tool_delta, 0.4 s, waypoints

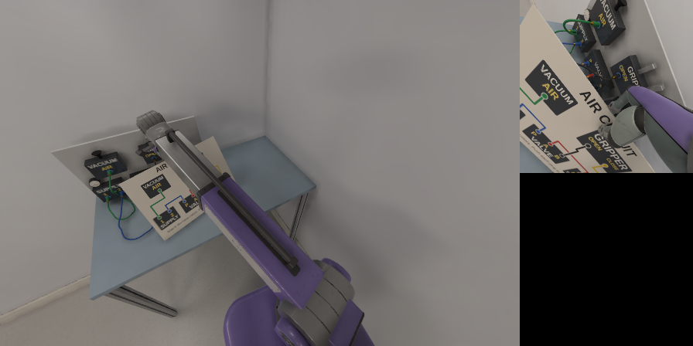R -368 526 567, 35 94 0, -76 28 58, 0, tips 13 40 122, 23 54 121, 4 51 123, -14 50 120, -28 53 107. Base. Camera 775, 0 72 70, 100 0 0

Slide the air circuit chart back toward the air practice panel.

R499505499499500501500t505538477i498489496m502484491r503492496l501497499 B500500500
